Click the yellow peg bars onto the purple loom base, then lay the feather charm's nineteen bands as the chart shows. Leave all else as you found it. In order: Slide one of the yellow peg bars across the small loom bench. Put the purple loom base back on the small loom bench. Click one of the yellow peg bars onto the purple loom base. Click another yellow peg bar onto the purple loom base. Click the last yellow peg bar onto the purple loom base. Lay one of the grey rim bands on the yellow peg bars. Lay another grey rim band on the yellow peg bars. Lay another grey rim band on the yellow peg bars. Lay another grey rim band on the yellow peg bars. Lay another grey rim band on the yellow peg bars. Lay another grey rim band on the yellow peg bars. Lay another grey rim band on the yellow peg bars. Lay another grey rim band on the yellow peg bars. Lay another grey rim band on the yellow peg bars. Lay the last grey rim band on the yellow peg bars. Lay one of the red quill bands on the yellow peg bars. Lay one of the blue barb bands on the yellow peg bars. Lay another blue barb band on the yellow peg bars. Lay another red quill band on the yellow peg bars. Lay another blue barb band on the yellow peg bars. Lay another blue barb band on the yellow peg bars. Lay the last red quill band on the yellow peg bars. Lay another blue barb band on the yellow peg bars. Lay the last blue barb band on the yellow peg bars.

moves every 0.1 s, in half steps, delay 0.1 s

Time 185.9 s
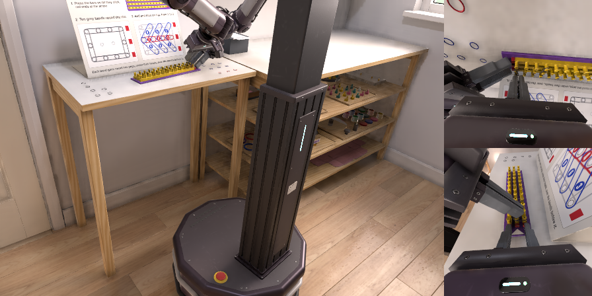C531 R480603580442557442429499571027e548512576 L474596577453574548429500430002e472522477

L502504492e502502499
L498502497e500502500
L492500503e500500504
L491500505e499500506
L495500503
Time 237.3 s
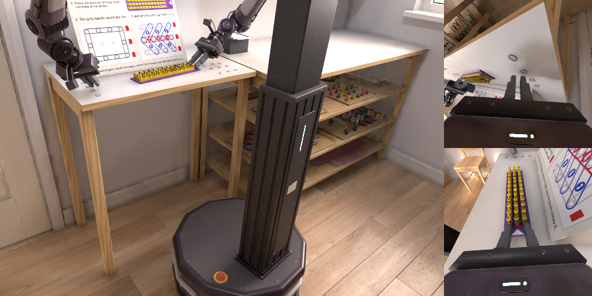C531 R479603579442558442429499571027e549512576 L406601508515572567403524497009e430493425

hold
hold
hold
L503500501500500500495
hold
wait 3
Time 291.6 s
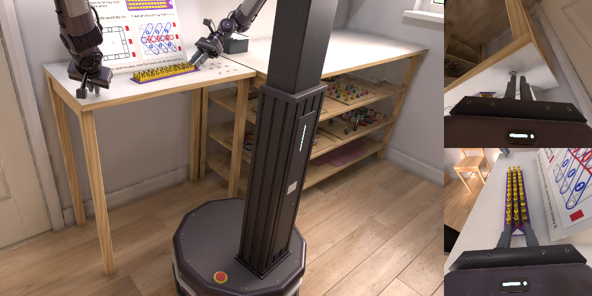C531 R479603579442558442429499571027e549513576 L408603499480572566403476497008e428485420

L506502501499500484500
L503502501501500478500
L500502500500500474500
L499502503500500477500
L501502502501500483500
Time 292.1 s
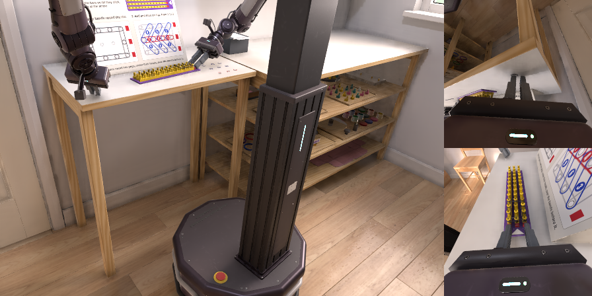C531 R479603579442558442429499571027e549513576 L409604499493574566400494497008e427485421

L503500501501500490500
L501500502501500497497
hold
hold
hold
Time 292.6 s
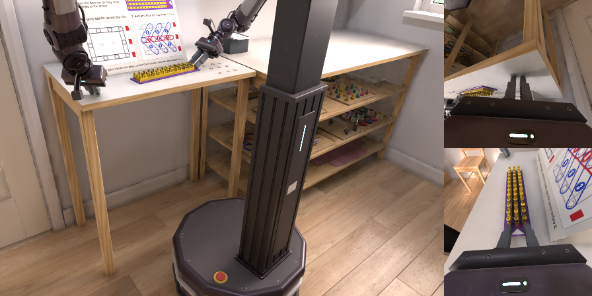C531 R479603579442558442429499571027e549513576 L409604499498574567400500497007e427485421

hold
hold
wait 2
L502484503
L506464506500502500500
L519444519498510501500
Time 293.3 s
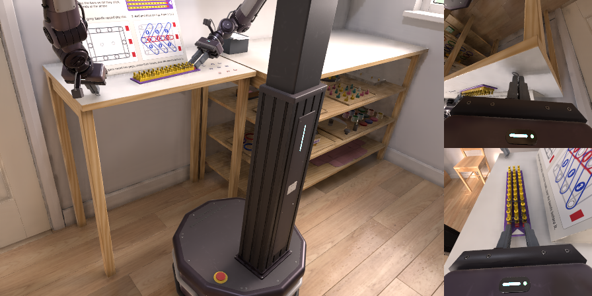C531 R479603579442558442429499571027e549513576 L409601499498574567400500497001e427482419

L541438536498518501500
L561452556500524500500
L575474571500526500500e488504522
L582490579500526500500e487520536
L584498580500526500500
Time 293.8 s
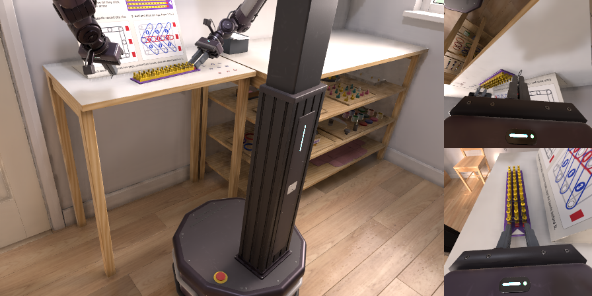C531 R479603579442558442429499571027e549513576 L426590515512574566402499519001e424479422

L586498578500526500500
L586498578500524500500
L586498578500524500500
L584498580500526500500
L583498578500526500500e497532575
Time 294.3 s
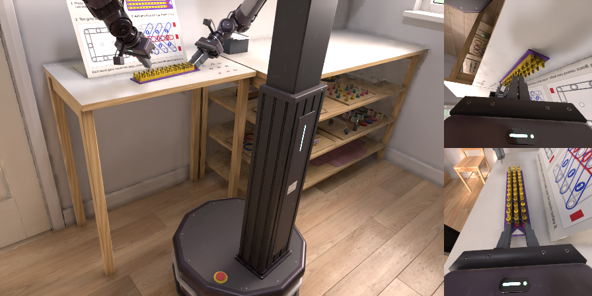C531 R479603579442558442429499571027e549513576 L449590536528574561409500542001e423490436

L583498578500524500500
L583500578500524500500
L585500577497526499500
L585498577498526501500
L582498576500524500500e521518595
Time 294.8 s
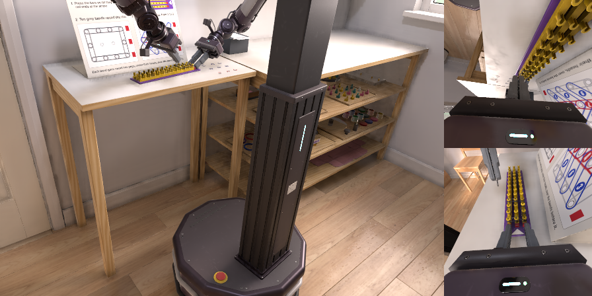C531 R479603580442557442429499571027e549513576 L473590557541574552422500562001e426498460

L573502565500520500500
L558502556500516500500
L537504533
L518504517
L508504505
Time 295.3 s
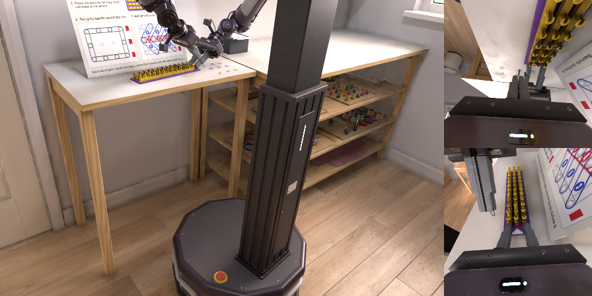C531 R479603580442557442429499571027e549513576 L486591570548574547430500571001e432501476

hold
hold
hold
hold
hold
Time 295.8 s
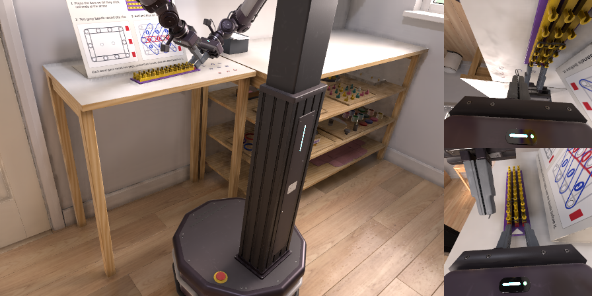C531 R479603580442557442429499571027e549513576 L487591570548574547430500571001e432501476

L497500499
L496500498
hold
hold
hold
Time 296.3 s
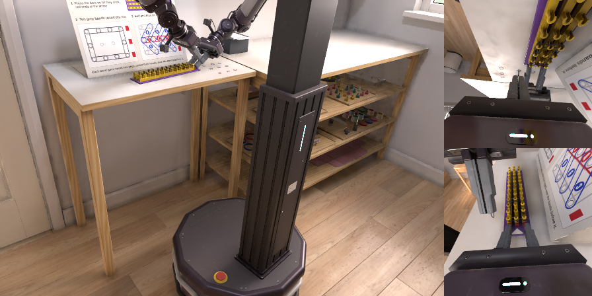C531 R479603580442557442429499571027e549513576 L486591570548574547430500571001e432501476

hold
hold
hold
hold
hold
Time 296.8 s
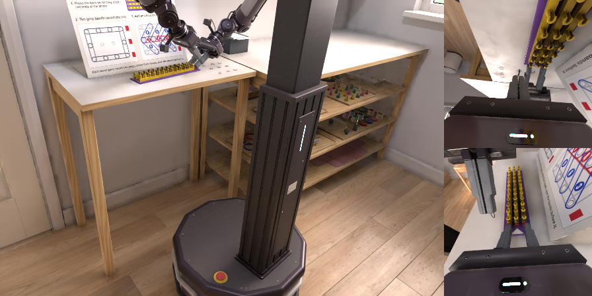C531 R479603580442557442429499571027e549513576 L486591570548574547430500571001e432501476

hold
L494514506
L488526512
L487520513
L485506514
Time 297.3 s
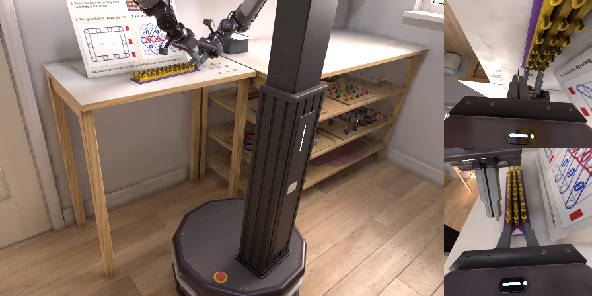C531 R479603580442557442429499571027e549513576 L484595572548574547430500571001e434502478

L485500514
L487500513
L490502511
L492504510
L493508507
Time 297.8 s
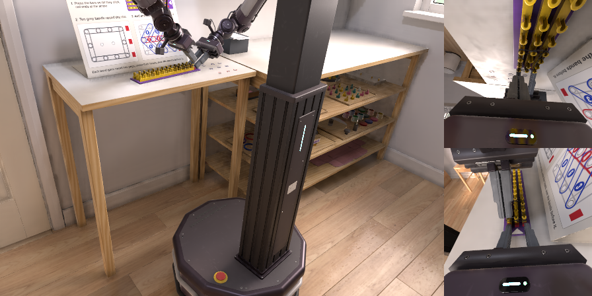C531 R479603580442557442429499571027e549513576 L481595575548574547430500571001e435502481

L494508506
L496506500
L495504496
L497504499
L503502505
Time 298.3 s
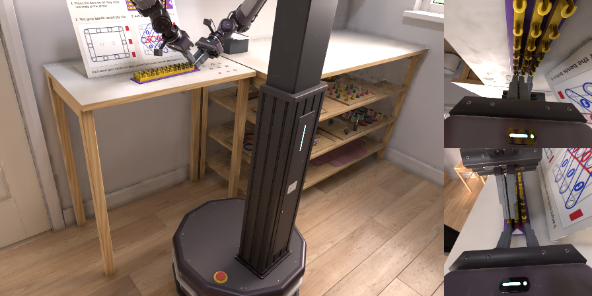C531 R479603580442557442429499571027e549513576 L479597576547574547430500571001e436502482

L506500506
L503500505
L496500500
L487500494
L486502490
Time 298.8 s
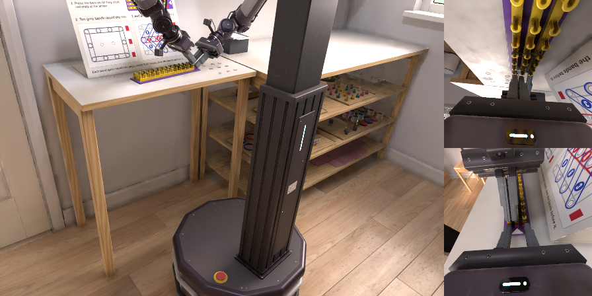C531 R479603580442557442429499571027e549513576 L479597576547574547430500571001e436502482

L492504486
L499498484
L505492481
L505494481
L506496482
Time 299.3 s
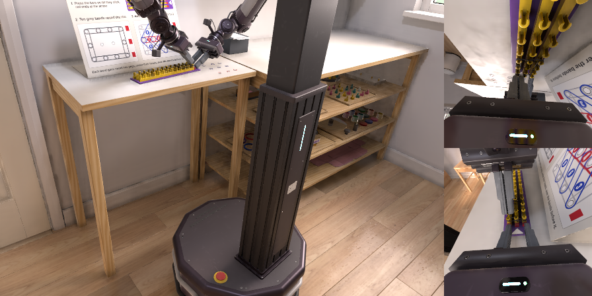C531 R479603580442557442429499571027e549513576 L479597572547574547430500571001e434502478

L498498482
L491498482
L487500480e488490491
L488502481e490492495
L494504490
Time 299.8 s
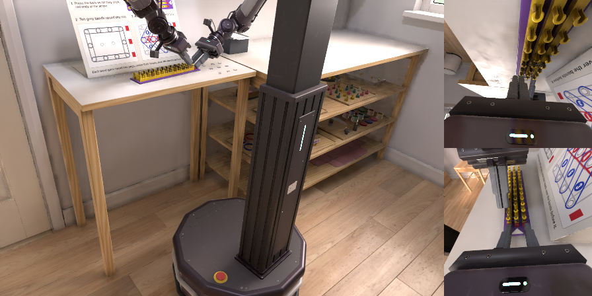C531 R479603580442557442429499571027e549512576 L477596568548574548430500571001e431501475

L498504497
L498502501
L498504504
L498504504
L495504503
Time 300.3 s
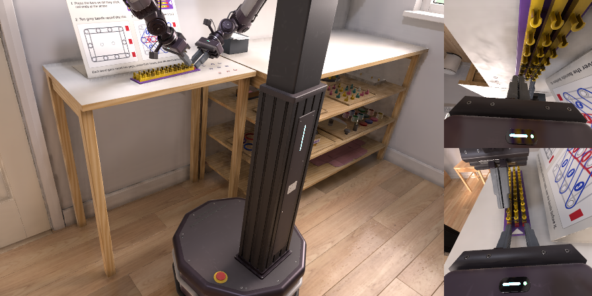C531 R479603580442557442429499571027e549512576 L477597568548574547430500571001e432501476

L493504504
L493502504
L493496504
L491492505
L490494506
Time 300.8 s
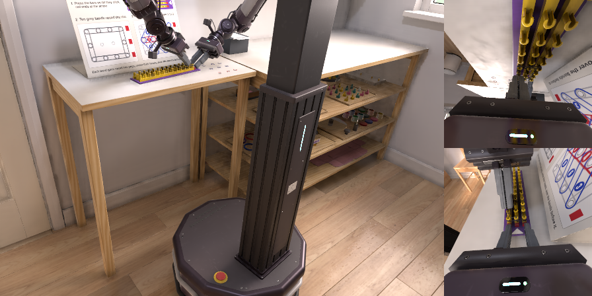C531 R479603580442557442429499571027e549512576 L476597570548574547430500571001e432501477

L489498509
L487500510
L487502510
L490506506
L496508500
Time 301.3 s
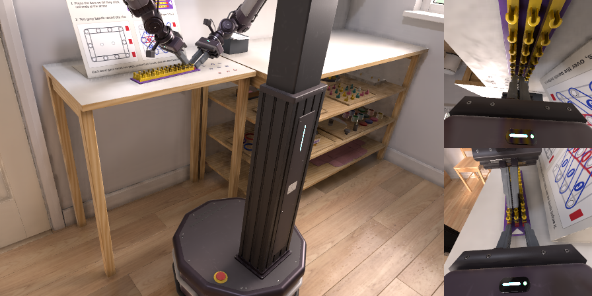C531 R479603580442557442429499571027e549512576 L474598572548574547430500571002e433501479

L500508493
L508504486
L512502481
L515502482
L510502486
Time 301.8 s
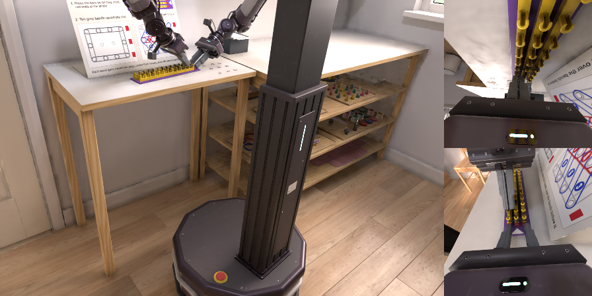C531 R479603580442557442429499571027e549512576 L476598569547574548429499571002e433502476

hold
hold
L503502493497502499507
hold
hold
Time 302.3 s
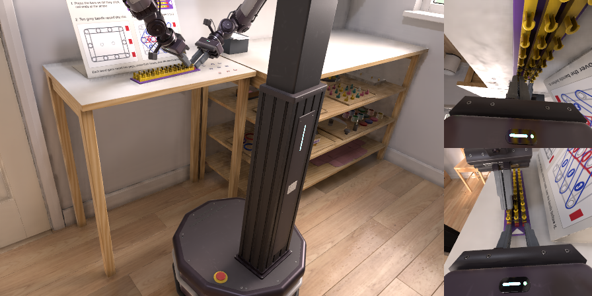C531 R479603580442557442429499571027e549512576 L476598569547574547430500571002e432501476

hold
hold
hold
hold
L502496496
L502490496500500500507
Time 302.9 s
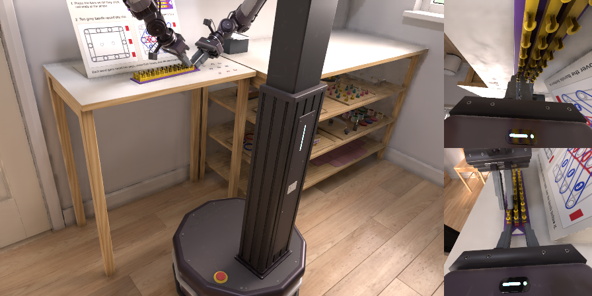C531 R479603580442557442429499571027e549512576 L476598569548574547430500571007e432501476

L502480496498498501500
L500472500496492500500
L498480504487474501500
L499492506475456501500
L499498506469446503500
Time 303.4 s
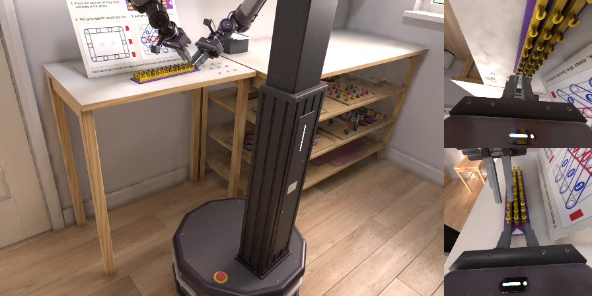C531 R479603580442557442429499571027e549512576 L476593569538580547417506556014e431501473

L499498506469444503500e516512514
L499500503469444503500
L497500502469444500500
L499502503471444495500
L501502502473442491500
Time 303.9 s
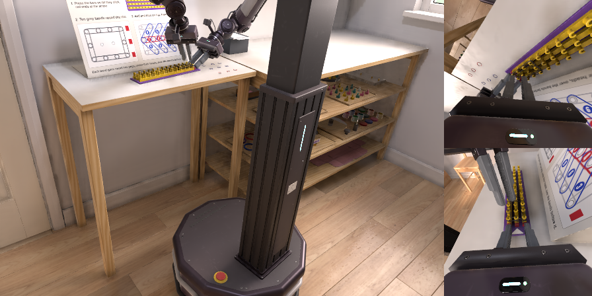C531 R479603580442557442429499571027e549513576 L475593570515592535401515502014e438506478

L504504500474442485500
L506504501477444481500e533514527
L504504502476444480500
L504504502478444480500
L506508501481452484500
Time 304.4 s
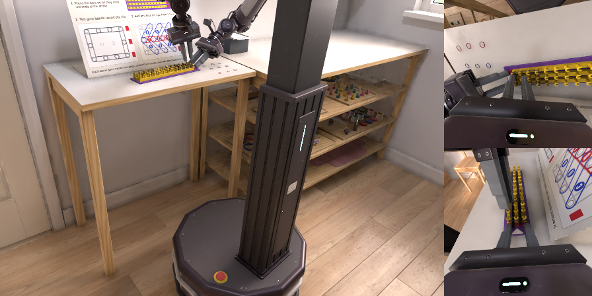C531 R479603580442557442429499571027e549513576 L476594570515597521419525447014e447510483

L506510501485464488500
L503510501493480493500
L499510498
L497506499500500500500
hold
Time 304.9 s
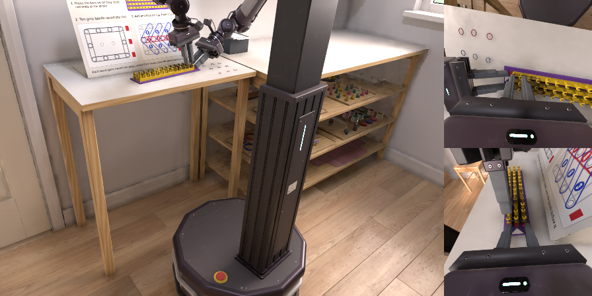C531 R479603580442557442429499571027e549513576 L477597570518597517431525432014e451511486

hold
L500498500500500500496
hold
L500500500
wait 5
L500502500
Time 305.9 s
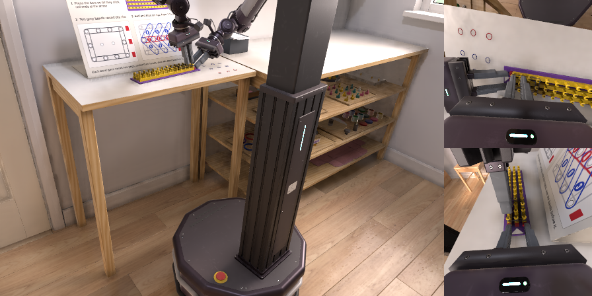C531 R479603580442557442429499571027e549513576 L477597570518597517431525432010e451511486

L500506500
L500506500
L499506498
L498504497
L495502496498500501500
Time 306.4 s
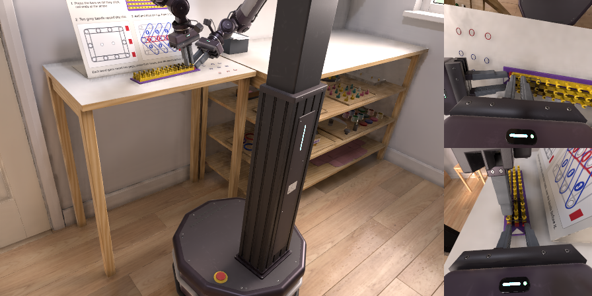C531 R479603580442557442429499571027e549513576 L477598570518597517431525432010e451511486

L496502498490500511500
L499502498481500519500
L502504499477500524500
L500504500479500523500
L500504500487500513500
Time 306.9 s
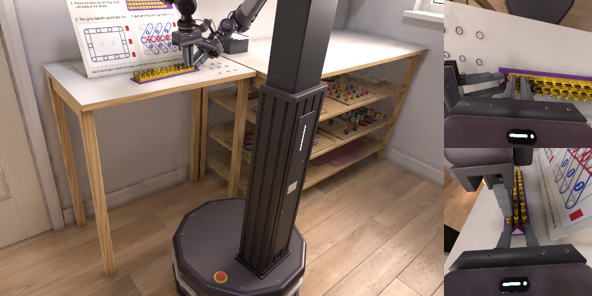C531 R479603580442557442429499571027e549513576 L476599570502600502429503430010e458508497

L499506498
L500508500
L500508500
L500508500
L500510500
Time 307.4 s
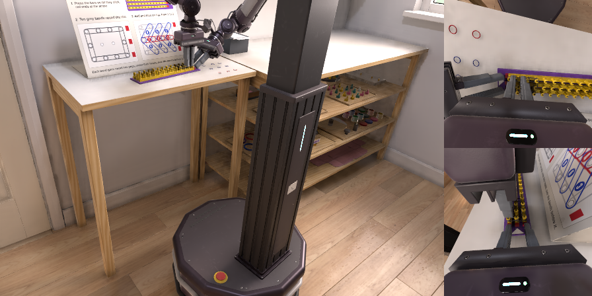C531 R479603580442558442429499571027e549513576 L476600570500600500429500430010e459507499

hold
hold
hold
hold
hold
L502508499
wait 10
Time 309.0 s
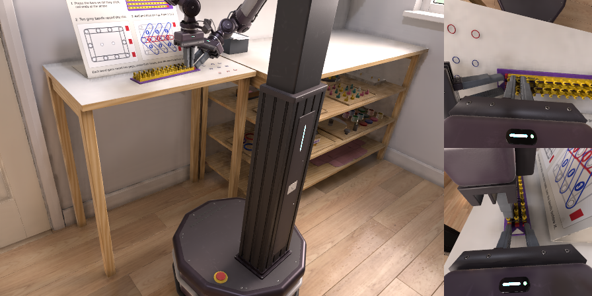C531 R479603580442557442429499571027e549513576 L476601570500600500429500430010e459507499

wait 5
L502502499
L502498499
L502496499
L502494499
L503492501
L501490502
L501488502
